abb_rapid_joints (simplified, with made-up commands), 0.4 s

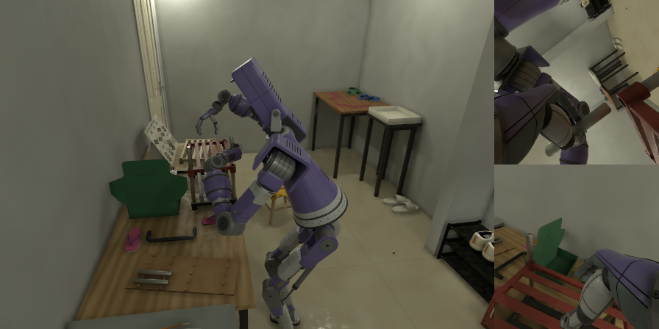R joints 72 74 -15 99 98 -84 7, 473 -349 370, -8 29 -95, 95 32 1, 71, tips 15 4 125, 21 90 125, 4 90 125, -12 90 121. L joints 59 10 -48 118 99 -57 -133, 311 -202 335, 25 -97 0, 97 25 0, 14, tips 15 -32 125, 20 -62 125, 4 -61 125, -13 -60 121. Torso joints 431. Base. Camera 43 1238 955, 12 -89 -43, -99 -13 -1
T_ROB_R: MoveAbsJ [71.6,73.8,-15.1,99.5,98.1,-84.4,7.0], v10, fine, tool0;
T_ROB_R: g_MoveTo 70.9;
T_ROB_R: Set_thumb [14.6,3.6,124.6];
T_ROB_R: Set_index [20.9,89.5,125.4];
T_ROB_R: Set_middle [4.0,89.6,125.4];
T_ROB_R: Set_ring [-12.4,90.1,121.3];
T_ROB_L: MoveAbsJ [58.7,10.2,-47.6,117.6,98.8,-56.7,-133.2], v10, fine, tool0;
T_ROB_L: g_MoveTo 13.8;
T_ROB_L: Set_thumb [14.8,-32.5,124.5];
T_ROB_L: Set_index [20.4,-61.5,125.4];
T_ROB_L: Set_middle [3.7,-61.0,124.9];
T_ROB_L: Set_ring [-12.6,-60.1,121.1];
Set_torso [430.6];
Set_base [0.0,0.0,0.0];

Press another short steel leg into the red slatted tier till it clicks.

T_ROB_R: Set_thumb [14.6,3.1,124.6];
T_ROB_R: Set_middle [3.7,90.2,125.4];
T_ROB_R: Set_ring [-12.2,90.4,121.3];
T_ROB_L: MoveAbsJ [58.1,10.7,-48.4,116.6,97.9,-57.6,-137.4], v40, fine, tool0;
T_ROB_L: g_MoveTo 0.0;
T_ROB_L: Set_thumb [13.7,-59.4,113.6];
T_ROB_L: Set_index [20.0,-45.8,119.7];
T_ROB_L: Set_middle [4.3,-52.9,121.3];
T_ROB_L: Set_ring [-11.9,-56.2,119.7];
Set_base [0.0,-0.1,0.0];
